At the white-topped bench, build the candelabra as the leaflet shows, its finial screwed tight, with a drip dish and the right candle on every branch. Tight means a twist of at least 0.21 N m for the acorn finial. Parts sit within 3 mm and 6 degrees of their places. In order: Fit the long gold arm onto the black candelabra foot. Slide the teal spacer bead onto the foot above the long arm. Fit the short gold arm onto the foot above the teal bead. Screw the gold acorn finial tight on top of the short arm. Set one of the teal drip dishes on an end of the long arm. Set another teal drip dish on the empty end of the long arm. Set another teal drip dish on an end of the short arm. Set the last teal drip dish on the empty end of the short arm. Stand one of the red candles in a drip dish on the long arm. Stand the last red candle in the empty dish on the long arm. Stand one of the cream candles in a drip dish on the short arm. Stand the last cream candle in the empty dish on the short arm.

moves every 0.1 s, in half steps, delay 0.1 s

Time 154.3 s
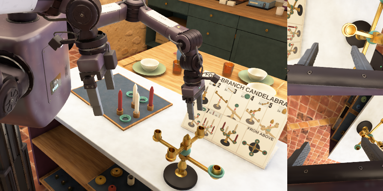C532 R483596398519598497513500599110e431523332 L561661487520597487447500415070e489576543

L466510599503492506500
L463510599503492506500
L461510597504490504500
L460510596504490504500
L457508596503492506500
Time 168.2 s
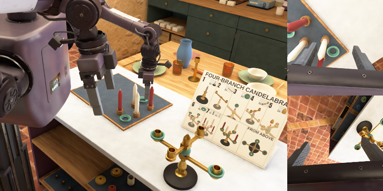C532 R483596398519598497513500599110e431523332 L514675544500600499499499400076e446584564

L485508603501490499500e473512500
L487522598501490499500
L490542593501490499500
L492562580500492500500
L497576565500492500500
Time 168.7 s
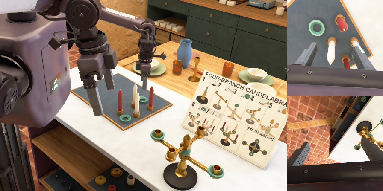C532 R483596398519598497513500599110e431523332 L511682572500600499508499400076e444585564

L500586551503492500500
L501580537503492500500
L500564521
L500546508500498497500
L500528503
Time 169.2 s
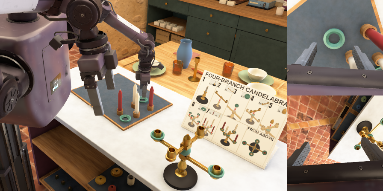C532 R484596398519598497513500599110e431523332 L512703583499600500514500401076e458586562

L499514499
L499504499
hold
hold
hold
hold
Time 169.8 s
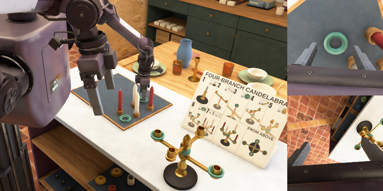C532 R483596398519598497513500599110e431523332 L512706584500600500515500401076e459587561

L499496496
hold
hold
hold
L499512499
L499526499
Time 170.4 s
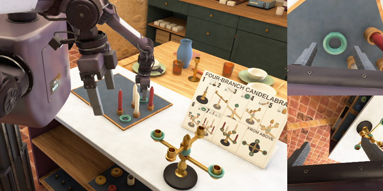C532 R483596398519598497513500599110e431523332 L512707584500600500515500401076e459587561

L499526499e517518492
L499520499
L496514498
L497508497
hold
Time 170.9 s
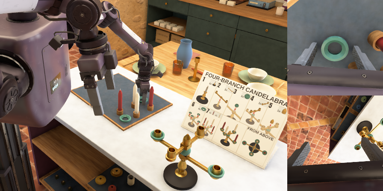C532 R483596398519598497513500599110e431523332 L512713583500600500515500401076e463590560

L499498499
L499498499500498500460
L499498499500498500460
L497496500500500500460
hold
